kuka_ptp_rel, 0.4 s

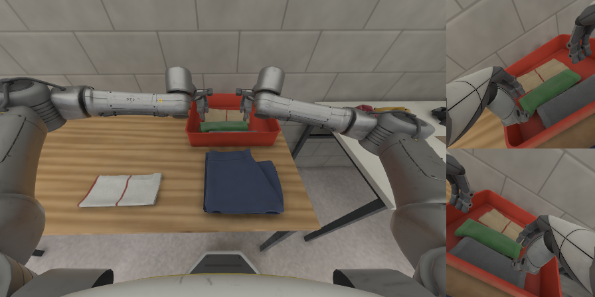R joints 66 48 -62 113 43 -78 81, 693 -94 165, 5 14 -99, 100 1 5, 39, tips 14 23 134, 25 78 136, 7 78 135, -12 79 131. L joints 79 52 -80 113 47 -66 90, 694 85 165, 4 -14 -99, -100 3 -5, 39, tips 14 -23 134, 25 -78 135, 6 -78 135, -11 -79 131. Torso joints 670. Base. Head 0 49. Camera 135 0 566, 66 0 -75, 0 -100 0

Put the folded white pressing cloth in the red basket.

R: PTP_REL {A1 -3.14, A2 3.31, A3 -1.08, A4 14.04, A5 -3.29, A6 -6.10, A7 8.09}
R: GRIP(38.8)
L: PTP_REL {A1 -2.48, A2 3.55, A3 -0.45, A4 14.07, A5 -5.00, A6 -6.62, A7 8.36}
L: GRIP(38.9)
